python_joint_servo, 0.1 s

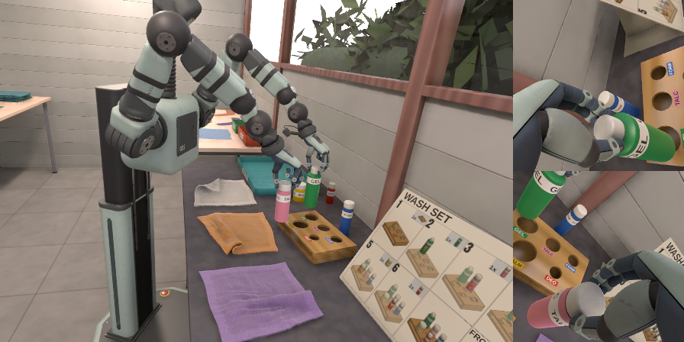R joints 155 14 27 121 16 -2 -18, 483 -87 233, 0 0 -100, 91 42 0, 31, tips 13 14 104, 20 59 105, 5 57 105, -9 36 46. L joints 152 -10 -2 108 -15 -6 -1, 550 125 223, -1 0 -100, -97 25 1, 21, tips 13 -21 105, 20 -55 106, 5 -54 105, -9 -37 47. Torso joints 716. Base. Camera 594 -931 578, -22 91 -34, 96 26 8
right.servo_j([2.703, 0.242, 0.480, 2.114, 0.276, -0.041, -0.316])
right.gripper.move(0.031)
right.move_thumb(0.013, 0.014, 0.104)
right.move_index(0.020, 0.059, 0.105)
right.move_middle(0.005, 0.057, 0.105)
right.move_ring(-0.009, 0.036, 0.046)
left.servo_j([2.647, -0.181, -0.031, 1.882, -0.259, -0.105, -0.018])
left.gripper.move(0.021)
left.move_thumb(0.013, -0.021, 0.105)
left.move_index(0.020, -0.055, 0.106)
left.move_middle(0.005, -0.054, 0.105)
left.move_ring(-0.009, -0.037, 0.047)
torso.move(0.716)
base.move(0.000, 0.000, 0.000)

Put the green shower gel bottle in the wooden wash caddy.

right.servo_j([2.706, 0.239, 0.483, 2.117, 0.278, -0.040, -0.311])
right.gripper.move(0.017)
right.move_thumb(0.015, 0.037, 0.099)
right.move_index(0.018, 0.046, 0.102)
right.move_middle(0.005, 0.048, 0.102)
right.move_ring(-0.008, 0.035, 0.047)
left.servo_j([2.652, -0.179, -0.033, 1.887, -0.261, -0.103, -0.021])
left.gripper.move(0.006)
left.move_thumb(0.015, -0.044, 0.097)
left.move_index(0.018, -0.041, 0.101)
left.move_middle(0.005, -0.045, 0.101)
left.move_ring(-0.009, -0.036, 0.047)
base.move(0.012, -0.007, -0.007)
